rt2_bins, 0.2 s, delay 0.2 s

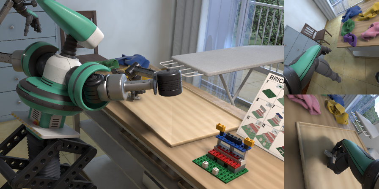R 469 -62 8, 0 0 -100, 85 52 0, 4, tips 18 33 106, 18 59 107, 7 44 66, -10 41 59, -22 41 53. L 197 471 289, -2 0 -100, -90 -43 2, 96, tips 15 12 123, 21 -106 124, 4 -106 125, -13 -107 122, -28 -104 102. Base. Camera -658 -1230 719, 66 65 -39, 72 -70 5

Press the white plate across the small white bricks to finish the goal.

0 128 128 135 128 128 128 255 128 128 128 128 128 128 128 129 127 128 128 128 128 129 127 128 128 128 128 128 128 0 128 128 128 128 128 128 128 128 128 128 128 128 128 128 128 128 128 128
